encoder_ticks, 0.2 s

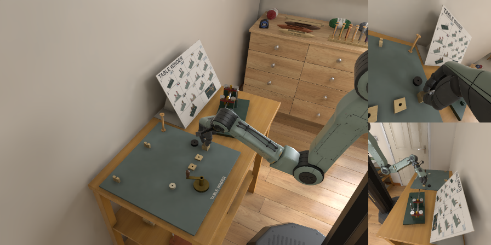R joints 4 5 112 -29 -90 44, 563 -122 61, 2 -3 -100, 58 -82 3, 6, tips 19 42 149, 31 65 150, 8 68 150, -13 48 79. Torso joints 673. Base. Camera 332 761 976, 26 -70 -66, -94 -34 -2
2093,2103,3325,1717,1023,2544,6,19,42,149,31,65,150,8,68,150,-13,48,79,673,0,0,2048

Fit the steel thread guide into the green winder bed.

2093,2102,3325,1717,1023,2544,0,21,56,145,30,59,148,7,62,147,-13,48,75,673,0,0,2048
